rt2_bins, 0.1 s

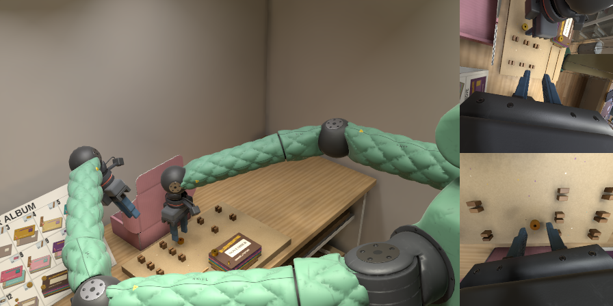R 834 335 891, 0 0 -100, -49 87 0, 40. L 809 487 1048, -28 -45 -85, -86 -27 42, 26. Camera -368 818 1942, 75 -42 -51, -50 -87 -2

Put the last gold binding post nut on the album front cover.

0 129 127 124 128 128 128 163 128 128 128 128 128 128 196
